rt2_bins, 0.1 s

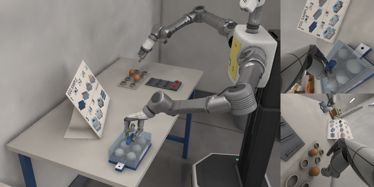R 678 -312 153, 43 -10 -90, 29 96 3, 30, tips 13 19 134, 16 83 135, 7 47 80, -11 43 71. L 652 514 93, 16 39 -91, -95 31 -4, 2, tips 17 -38 133, 17 -63 135, 7 -48 68, -11 -47 61. Base. Camera 507 1606 936, 8 -87 -48, -100 -10 1

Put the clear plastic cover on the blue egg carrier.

0 128 128 128 128 128 128 181 128 128 128 128 128 128 128 128 128 128 128 128 128 128 128 128 128 128 255 128 128 128 128 128 128 128 128 128 128 128 128 128 128 128
